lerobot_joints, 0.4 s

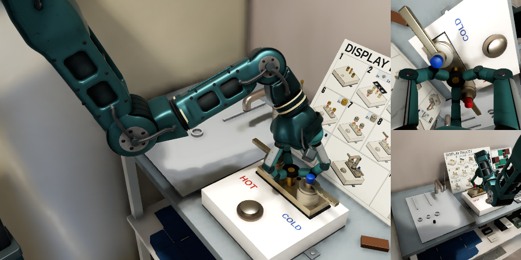R joints 26 14 99 -27 -83 -141, 436 -229 91, -1 0 -100, -36 93 0, 29, tips 0 -23 135, 20 11 136, -20 11 136. Torso joints 802. Base. Camera -131 -602 693, 52 61 -59, 74 -67 -4
{"j1.pos": 25.9, "j2.pos": 14.2, "j3.pos": 99.1, "j4.pos": -26.8, "j5.pos": -83.2, "j6.pos": -141.1, "grip.pos": 20, "thumb_x.pos": 0.0, "thumb_y.pos": -23.0, "thumb_z.pos": 135.3, "index_x.pos": 19.7, "index_y.pos": 11.4, "index_z.pos": 135.6, "middle_x.pos": -19.9, "middle_y.pos": 11.5, "middle_z.pos": 135.7, "t1.pos": 801.7, "forward.pos": 0.0, "left.pos": 0.0, "turn_left.pos": 0.0}

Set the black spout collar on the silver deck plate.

{"j1.pos": 25.9, "j2.pos": 14.2, "j3.pos": 99.1, "j4.pos": -26.8, "j5.pos": -83.2, "j6.pos": -141.1, "grip.pos": 24, "thumb_x.pos": 0.0, "thumb_y.pos": -25.5, "thumb_z.pos": 135.2, "index_x.pos": 21.7, "index_y.pos": 12.6, "index_z.pos": 135.3, "middle_x.pos": -21.9, "middle_y.pos": 12.8, "middle_z.pos": 135.5, "t1.pos": 801.7, "forward.pos": 0.0, "left.pos": 0.0, "turn_left.pos": 0.0}
